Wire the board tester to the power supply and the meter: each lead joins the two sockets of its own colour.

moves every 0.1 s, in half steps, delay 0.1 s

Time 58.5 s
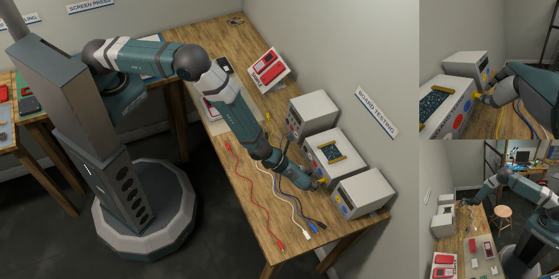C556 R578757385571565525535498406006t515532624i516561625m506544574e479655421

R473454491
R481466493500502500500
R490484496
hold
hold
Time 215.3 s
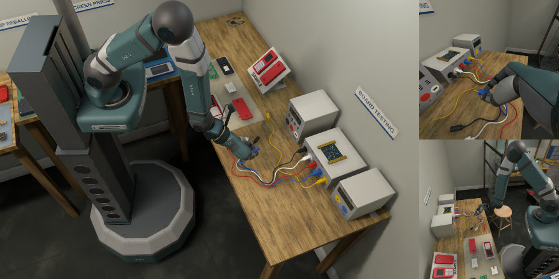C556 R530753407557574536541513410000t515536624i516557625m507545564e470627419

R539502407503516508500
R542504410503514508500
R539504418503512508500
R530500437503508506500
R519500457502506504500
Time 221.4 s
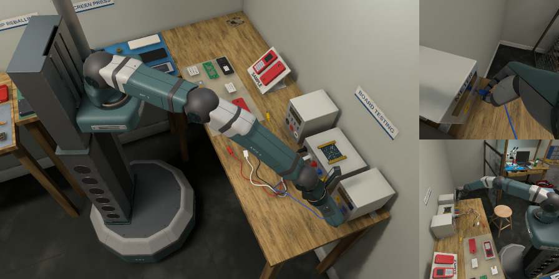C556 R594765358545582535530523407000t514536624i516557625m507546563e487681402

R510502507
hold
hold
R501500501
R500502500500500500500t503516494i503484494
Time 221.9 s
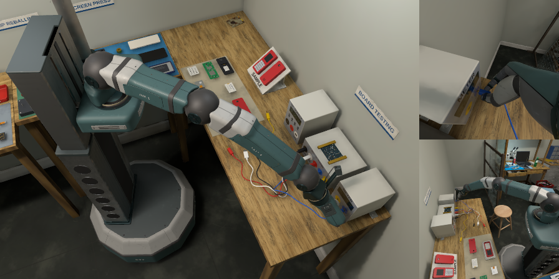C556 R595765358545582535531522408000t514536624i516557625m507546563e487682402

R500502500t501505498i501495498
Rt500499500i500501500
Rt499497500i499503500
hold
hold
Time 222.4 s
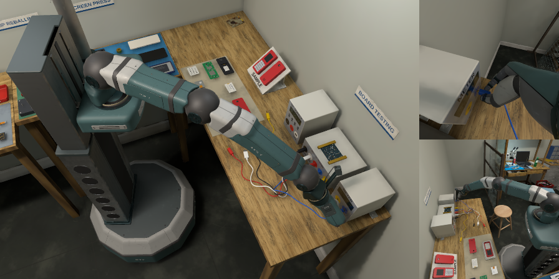C556 R595765358545582535531522408004t514533624i516559626m507546563e487682402

R499500499i500501500
R494502497497500494500
R489502497491500486500
R483504498485498478500
R479504496481498474500
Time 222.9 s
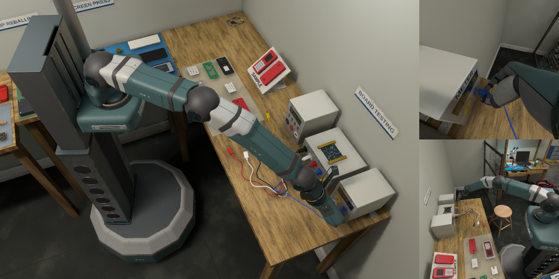C556 R594765358551580531533516407006t514532624i516560626m507546563e486676402

R480504498484498476500
R486502498487500482500
R493502499493500490500t501500500i500501500m500499503
Rm500499504
Rm499498507
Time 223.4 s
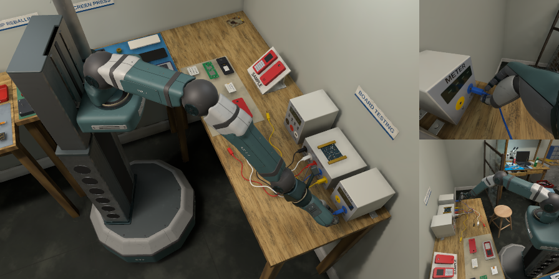C556 R590766357563574523535500406006t514532624i516561626m507545564e485672402

R500502500500500500500m499499504
Rm500498505
R500500500t501500500m500499504
R499500501
R499500504t500504500i500495500m500501503
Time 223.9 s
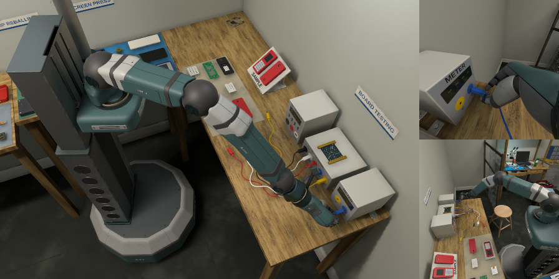C556 R590766357563574523535499406005t515532624i516561626m507542572e485672402

Rt500504500
Ri500494500
Rt500504500i501494500
Rt500504500i501494499
Rt500501500i500497499
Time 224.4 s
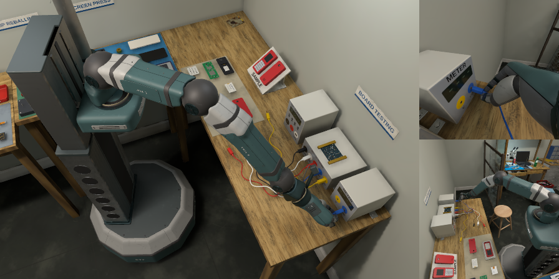C556 R590766357563574523535500406000t515536624i516556626m507543574e486672402

R500500500t501507498i501492497m500500498
Ri502492498m500500497
Ri501492498
Rm500500497
Rm500500497
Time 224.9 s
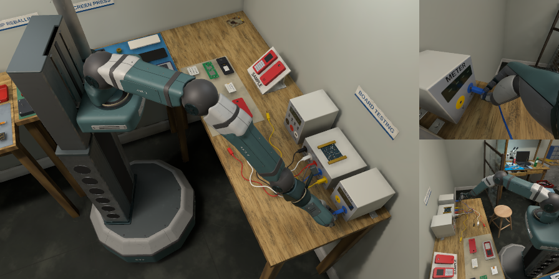C556 R590766357563574523535500406000t515537624i516554626m507544569e485672402

Rm500500497
hold
Rm500500497
hold
hold
R501500501
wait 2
R503500503t501509497i502490496m500501499
R506500503t501510497i502489496m500501498
R509500503t501512496i502488495
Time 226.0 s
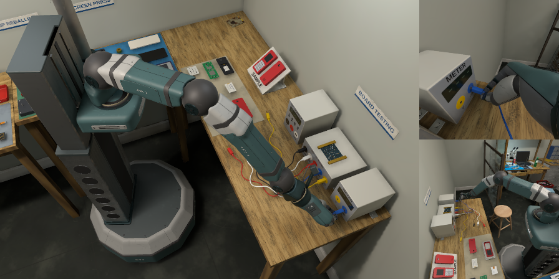C556 R590766357563574524535500406000t515537624i516553626m507544565e486672402

R510498504t501513496i502487495m500501498
R511498505500498500500t502514495i503486494
R513498507
R513498507
R516498510t502513496
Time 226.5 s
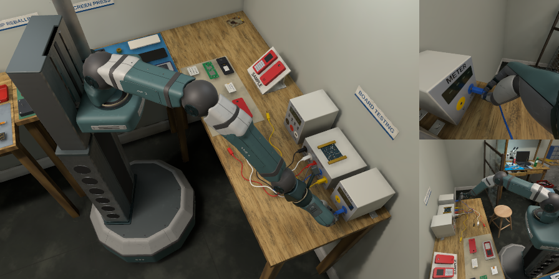C556 R591766357563574524535500406000t515538624i518554626m507545563e486673402

R517498511
R519500512
R520500514499498499500
R522500515
R522500515
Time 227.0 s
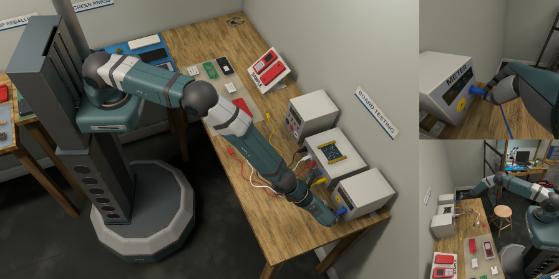C556 R591766357563574524536500407000t513538624i517555626m507545563e486673402

hold
hold
hold
R514500508
hold
hold
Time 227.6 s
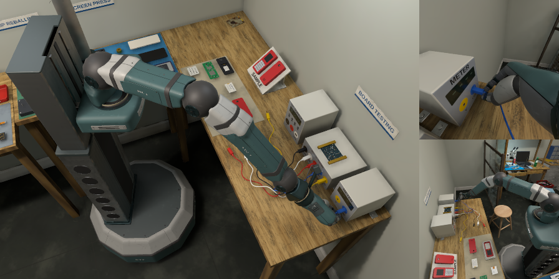C556 R592766357563574524536500407000t513538624i518555626m507545563e486674402

R509500505
R503500503i501484494
R503502503500500500500t502509497i500490497m500499502
Rt501501499i499501499m500500506
Rt501495500i499507500m500497507
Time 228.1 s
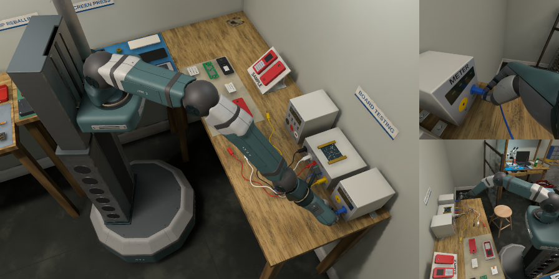C556 R592766357563574524536500407000t514537624i516554626m507545565e486673402

R503502503t501495500i499508500m500499508
Rt502495500i499508500
Rt502496500
R500500500t501499500i500501500m500500502
hold
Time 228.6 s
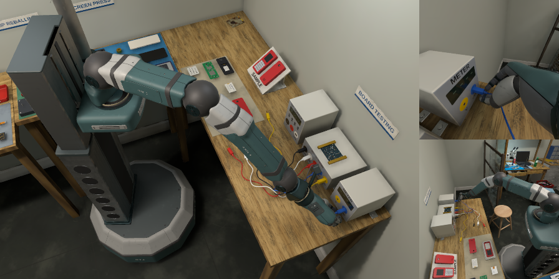C556 R592766358563574524536500407007t516531624i515562625m507544573e486673402

R497494500t499501500
R493486499
R487474496500502500500
R481464493
R473454491500504500500
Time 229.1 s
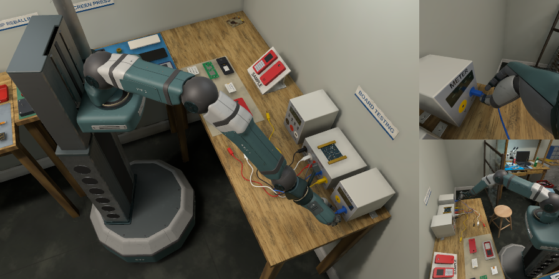C556 R590761357563574523535500406006t515532624i516562625m507543574e485667402

R470446488
R474452489500502500500
R483466495500502500500
R491482497
hold
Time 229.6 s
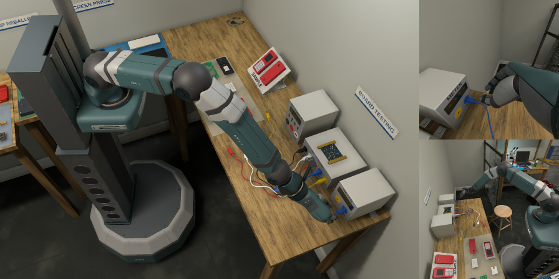C556 R584751354564574522533500405006t515532624i516562625m507543574e481656402

hold
hold
R495502517497496500500t500495500i499505500
R488502536493492502500
R479504563487484505500
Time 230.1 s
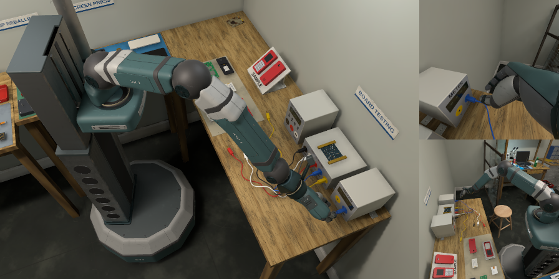C556 R583751358563575522535497406010t515529624i515565625m507543574e481654403

R471508588483478506500i500502500
R467510604483474506500
R467508610480472506500
R466504611479470505500
R465502613477470503500
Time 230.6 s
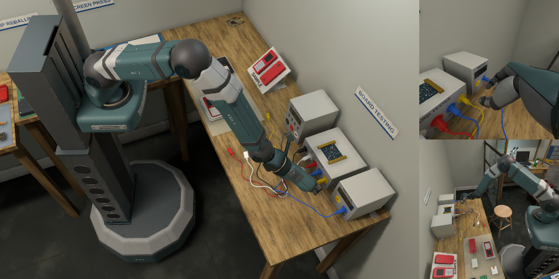C556 R573753384554581521557484419013t515527624i515566625m507543574e481644412

R465500615479470502500
R466500617479468502500
R467500615479468505500
R467500615480468509500
R467500615480466512500
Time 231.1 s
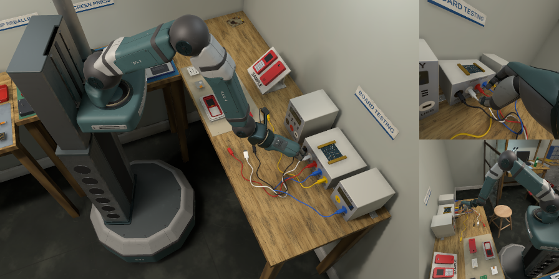C556 R563753413545588519578472443013t515527624i515567625m507543574e480636425

R467502615482466513500
R467508615483464517500
R469514614484464520500
R470524612482462524500
R470532610484462529500
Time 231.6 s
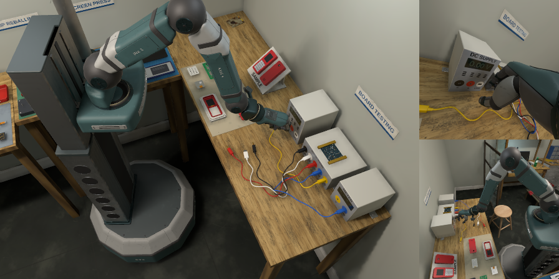C556 R553757442524596514595480477013t515527624i515567625m507543574e478632439

R471536605485462530500
R474536597485464527500
R481528575488472522500
R487518551492482514500
R492508526497492506500
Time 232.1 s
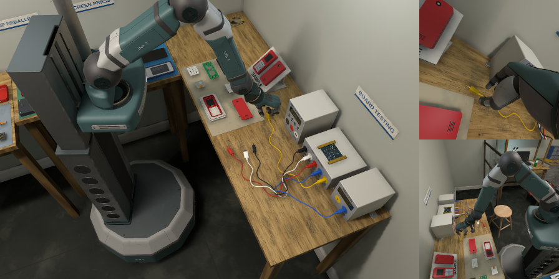C556 R546765463499600505600500506013t515527624i515567625m507543574e479634450

R496502510
R500500503500500500500
hold
hold
R506506503
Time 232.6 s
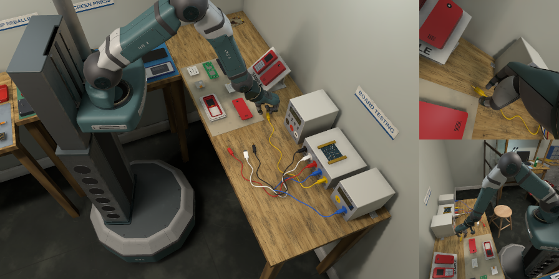C556 R546765464499600505600501507013t515527624i515567625m507543574e479634451

R510512504500500500500
R514520505
R514524505
R510526504500500500500
R504524501
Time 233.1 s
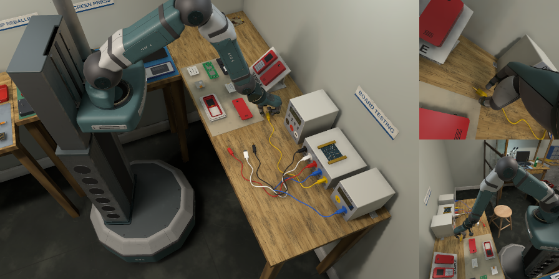C556 R549770466499600505600501508013t515527624i515567625m507543574e482638451

R501518501
R500510500t500505500i500495500
hold
Ri500495500
R501504499t500506500i501494500
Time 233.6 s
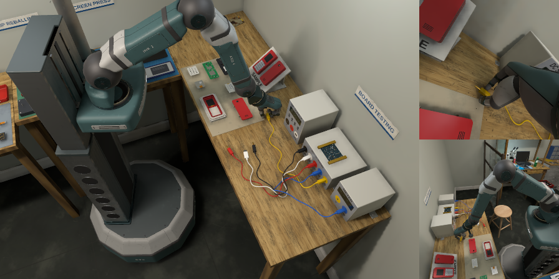C556 R549773466498600505600501508010t515529625i515563626m507543574e484641452

Ri500495500
Rt500507500i501494500
Rt500508499i501494500
Rt500509499i501494500
Rt500511499i500495500
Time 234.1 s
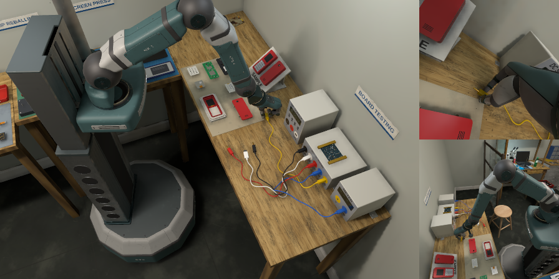C556 R549773466498600505600501508004t515530626i516555626m507543574e484641452

Rt500507498i500497499
Rt501510497i501494498m500500499
Rt501511496i501493497m500500497
Rt501512497i501493498
Rm500500497
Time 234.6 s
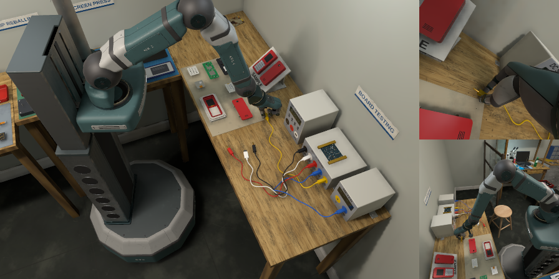C556 R549773466498600505600501508003t515530625i516553626m507543572e484641452

Rm500500497
R501504499504506498500
R500504497510514498500m500500497
R501506496517524500500
R500506494524534498500
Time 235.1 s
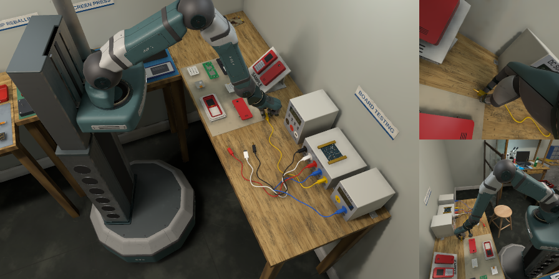C556 R549773466499599512600501498002t513531625i516553626m507543568e484641451

R498506493530540495500m500501498
R497508494532542492500
R496508496534540491500t505510498
R496510496534538488500
R496512496536538485500t507509498
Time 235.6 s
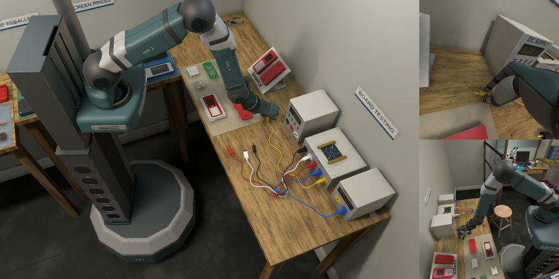C556 R549773465515591538593500463001t513533625i516555626m507544566e485643450

R493510496538536481500
R493510496538532478500
R493512496538530475500
R493512496536526474500t501508498
R493510496535520475500
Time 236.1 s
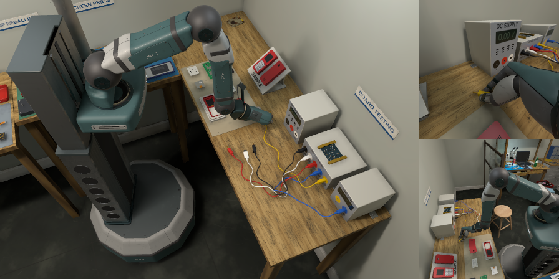C556 R549774465545568558579500438002t517533625i516555626m507544566e490653449

R494508497528514480500
R496506499518508484500
R497504497508504491500
hold
hold
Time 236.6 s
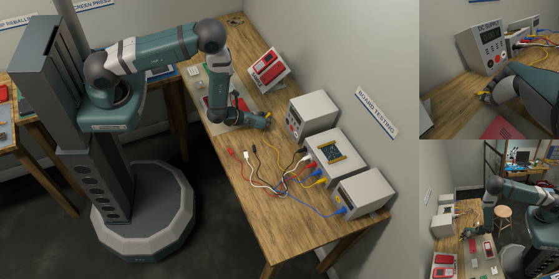C556 R548774465557554563574500433002t517533625i516555626m507544566e492660450

Rt498509498
hold
Rt498510497i502489496
Rt499516495i503483493
R500500500t501523491i505476489m500500499
R500492500t501525491i505476489m500500498
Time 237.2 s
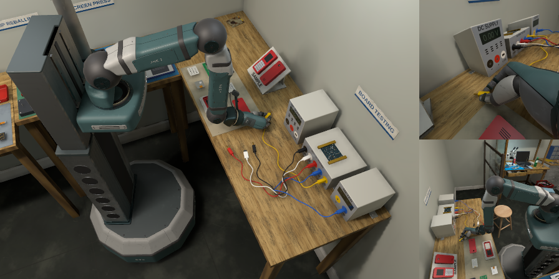C556 R548774465557554563574500433001t516533625i516554626m507544566e492660450

R500482500
R500468500t501521493i504479491m500500498
R501456501t502515495i503485494m500501498
R500460500t502512497i502488496
R501470501i502487496
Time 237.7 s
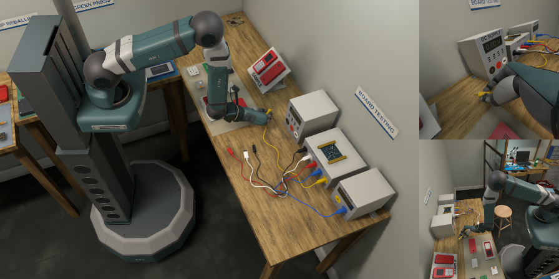C556 R548767465556554563574500433001t514533625i517554626m507545563e490654449

R500484500
hold
R500500500
Rt504514496
R501500499
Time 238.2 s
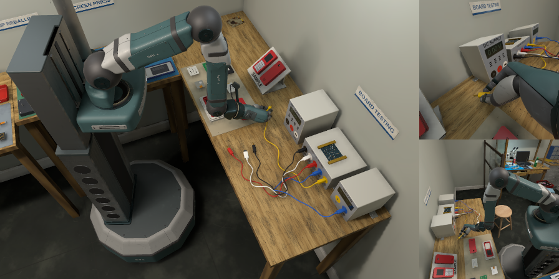C556 R548764465556554563574500433002t513532626i517553626m507545563e489650449

R498494487501502501500
R495486473501506501500
R492474451501510501500
R491462428501516501500
R491458414501518501500
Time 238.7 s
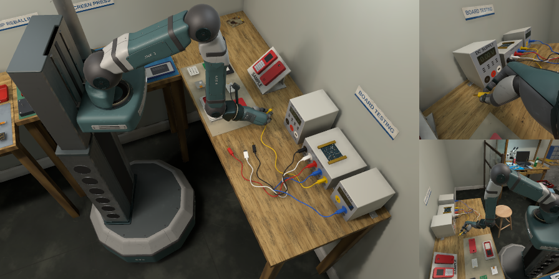C556 R547760457560554559570502428002t514532626i517553626m507545563e488647446

R492456407501520501500
R500462404500520503500t503515496i502489496
R507468402500520503500t503517495i502487495
R512470401501522501500t504516496i502488496
R514472398501522501500t503517495
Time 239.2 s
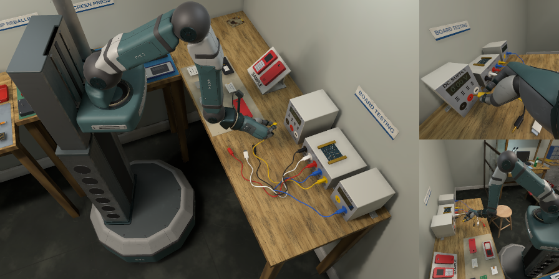C556 R548749429570554547554504416003t514531626i517551626m507545563e480635430

R517476398501520501500t503516496i501491497
R522482399501520501500t503517495
R526492398501518501500
R529504400500518503500t503518494i502488495
R531512400500516503500t504520494i503486495
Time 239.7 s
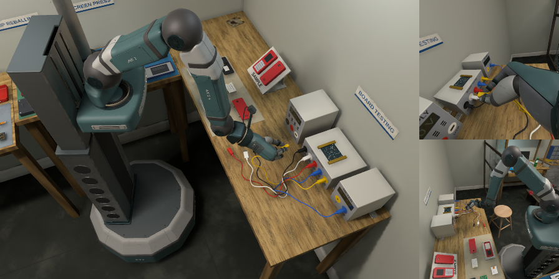C556 R555745403576555535538506408002t515532626i516553626m507545563e476634419

R534518400500516500500t504522493i503483493
R537522403500514500500t503522493i503479491
R539530407501514501500t503523492i502476489
R540536414501512501500t504524491i501476488
R541540423501510501500i502477489
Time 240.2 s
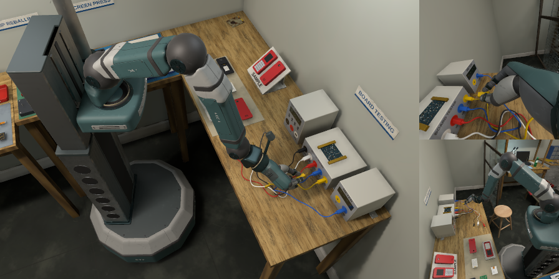C556 R566752378579556526526508404001t514533625i517553626m507545563e479645409

R533532443t506524491
R520522461500504500500
R508510480t504522492i504480491
R503504491t502516495i503486495
Rt501513496i502489496
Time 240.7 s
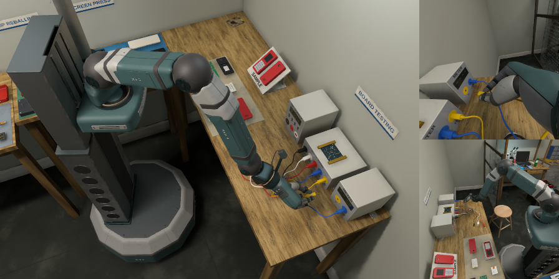C556 R571757369580556523523508403001t517533625i516553626m507545563e481653405

Rt500512496
Ri501487495
hold
hold
R508504497497498500500
